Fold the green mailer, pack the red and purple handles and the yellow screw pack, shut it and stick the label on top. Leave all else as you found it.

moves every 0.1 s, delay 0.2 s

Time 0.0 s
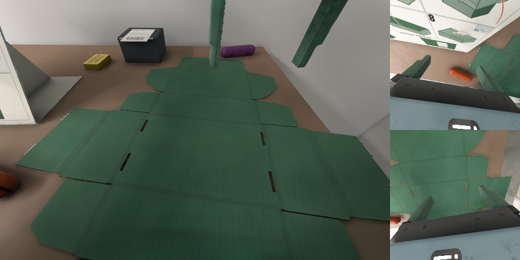C549 R523523304500600500600500498110e590496279 L406517302501600501600499499110e377485235

hold
R500498500e499502502 L500498500
R500492499e497504506 L500492499e501491497
R500485499e496502507 L500485498e503482496
R500479499501500500500e495496506 L500479499501500500500e504476495
R500475499e494489502 L500476499e505474496
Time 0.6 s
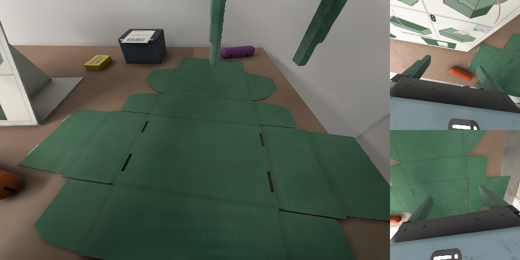C549 R523522304500600500600500498110e589499280 L406517302501600501600499499110e378486235

R499475499e495483498 L500475500e505475498
R500478500e497480496 L500477500e504477499
R500482500e499481496 L500481500e502478499
R500480501e499480496 L500481500e503477498
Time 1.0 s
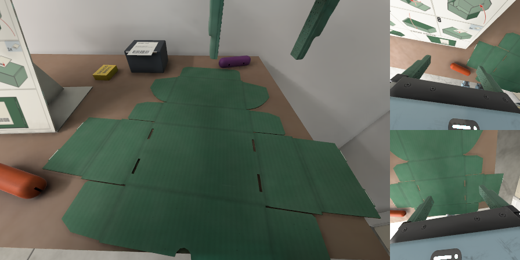C549 R523521307500600501600500498110e587504285 L406516305501600501600499499110e380485237

R500481501e499480496 L500481501e503478499
R500481500e499480496 L500481500e502479499
R500480500e499479496 L500480500e503479499
R500480500e499480496 L500481500e503479499
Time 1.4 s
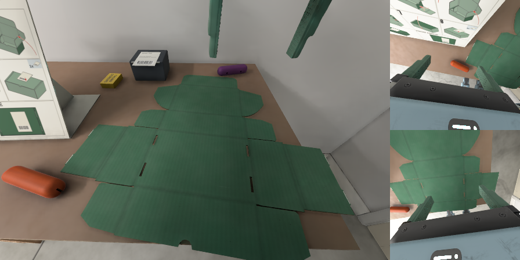C549 R523522310500600501600500498110e586505286 L406517308501600501600499499110e381484239

R500481501e499481497 L500481501e503480500
R500481501e499481497 L500481501e502480500
R500481500e499480497 L500480501e502480500
R500481500e499480497 L500481501e502480500
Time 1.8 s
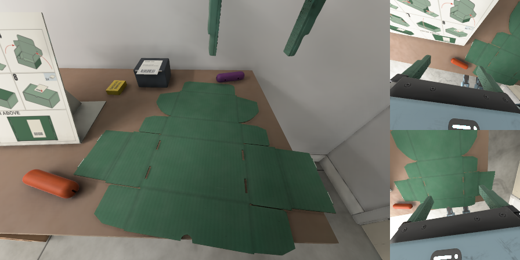C549 R523522313500600501600500498110e586505286 L406517311501600501600499499110e382484241

R499485501e500482498 L500485501e501481500
R500491501e500487499 L500491501499500500500e500486501
R500497501499500500500
hold
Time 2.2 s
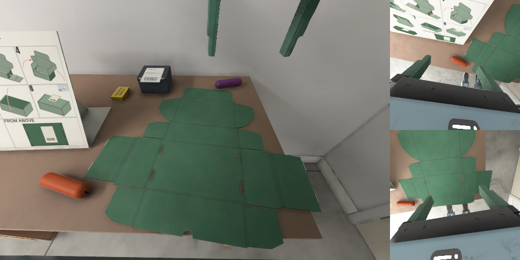C549 R523524315500600501600500498110e585505288 L407518313501600501600499499110e383485243

R500500500 L500500500
hold
hold
B498501499
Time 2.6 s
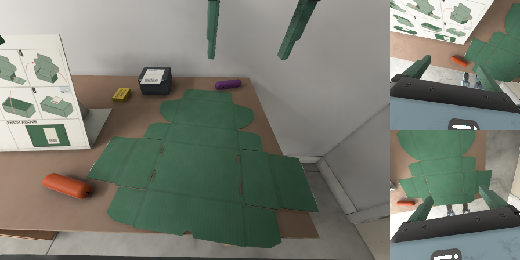C549 R523525316500600500600500498110e585505288 L407519314501600500600499499110e383484244

B490506493
B477513483
B464521474
B456526470
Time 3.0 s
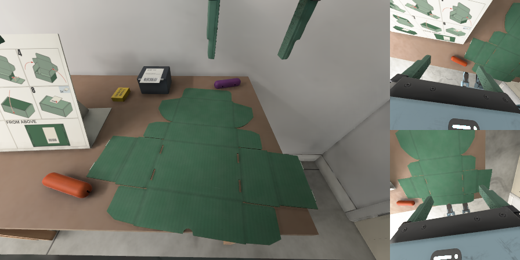C549 R523525316500600500600500498110e585505289 L407519314501600500600499499110e383484243

B454527469
B459524472
B470517478
B485509488
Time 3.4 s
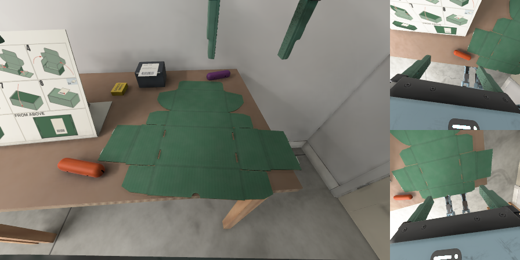C549 R523524316500600500600500498110e586505292 L407519314501600501600499499110e384484245

hold
hold
hold
hold
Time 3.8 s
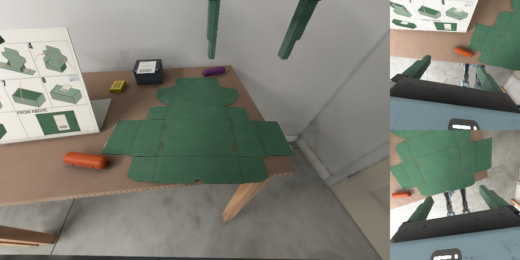C549 R523525316500600500600500498110e586505288 L407519314501600501600499499110e383484244

hold
hold
hold
hold
